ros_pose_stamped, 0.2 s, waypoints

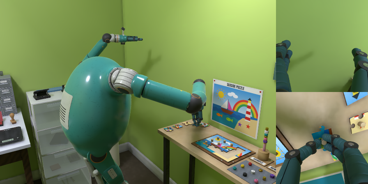R 514 -237 57, 0 0 -100, 34 94 0, 2, tips 0 -9 146, 12 9 147, -12 10 147. L 451 349 533, 96 -27 -7, -27 -96 2, 126, tips 0 75 145, 12 -74 147, -12 -74 147. Base. Camera -451 -1201 650, 48 83 -28, 86 -50 -3
right_pose: {position: {x: 0.5140, y: -0.2368, z: 0.0569}, orientation: {x: 0.173, y: 0.985, z: -0.001, w: 0.000}}
right_gripper: {position: 0.0019}
right_thumb: {thumb_x: 0.0000, thumb_y: -0.0094, thumb_z: 0.1455}
right_index: {index_x: 0.0115, index_y: 0.0087, index_z: 0.1468}
right_middle: {middle_x: -0.0115, middle_y: 0.0105, middle_z: 0.1466}
left_pose: {position: {x: 0.4512, y: 0.3488, z: 0.5332}, orientation: {x: 0.725, y: -0.090, z: 0.675, w: 0.100}}
left_gripper: {position: 0.1261}
left_thumb: {thumb_x: 0.0000, thumb_y: 0.0751, thumb_z: 0.1454}
left_index: {index_x: 0.0115, index_y: -0.0741, index_z: 0.1465}
left_middle: {middle_x: -0.0115, middle_y: -0.0741, middle_z: 0.1465}
base: {forward: 0.0000, left: 0.0000, turn_left: 0.000}

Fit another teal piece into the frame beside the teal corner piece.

right_pose: {position: {x: 0.4966, y: -0.2739, z: 0.0609}, orientation: {x: 0.296, y: 0.955, z: -0.001, w: 0.000}}
right_gripper: {position: 0.0000}
right_thumb: {thumb_x: 0.0000, thumb_y: -0.0080, thumb_z: 0.1449}
right_index: {index_x: 0.0115, index_y: 0.0073, index_z: 0.1462}
right_middle: {middle_x: -0.0115, middle_y: 0.0095, middle_z: 0.1458}
left_pose: {position: {x: 0.4510, y: 0.3485, z: 0.5335}, orientation: {x: 0.725, y: -0.090, z: 0.675, w: 0.100}}
base: {forward: -0.0003, left: 0.0001, turn_left: 0.000}
